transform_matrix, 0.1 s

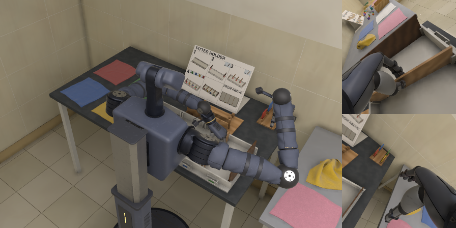R 485 -370 319, 0 0 -100, 100 0 0, 96, tips 15 -12 123, 21 106 124, 4 106 125, -13 107 122, -28 104 102. L 385 -140 64, -4 -5 -100, 1 100 -5, 8, tips 15 -34 124, 23 -57 126, 7 -57 125, -10 -43 56, -22 -41 51. Base. Camera -742 -638 1336, 62 43 -66, 59 -81 2
right matrix: -0.001 1.000 -0.001 0.485 1.000 0.001 0.000 -0.370 0.000 -0.001 -1.000 0.319; gripper: 0.096; thumb: 0.015 -0.012 0.123; index: 0.021 0.106 0.124; middle: 0.004 0.106 0.125; ring: -0.013 0.107 0.122; little: -0.028 0.104 0.102
left matrix: -0.999 0.009 -0.036 0.385 0.011 0.999 -0.048 -0.140 0.036 -0.049 -0.998 0.064; gripper: 0.008; thumb: 0.015 -0.034 0.124; index: 0.023 -0.057 0.126; middle: 0.007 -0.057 0.125; ring: -0.010 -0.043 0.056; little: -0.022 -0.041 0.051
base: 0.000 0.000 0.000

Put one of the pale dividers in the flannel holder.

right matrix: -0.001 1.000 0.000 0.485 1.000 0.001 0.000 -0.370 0.000 0.000 -1.000 0.319
left matrix: -0.999 0.009 -0.036 0.385 0.011 0.999 -0.049 -0.140 0.036 -0.049 -0.998 0.065; gripper: 0.018; thumb: 0.015 -0.029 0.124; index: 0.023 -0.063 0.125; middle: 0.007 -0.063 0.125; ring: -0.010 -0.043 0.060; little: -0.021 -0.039 0.055
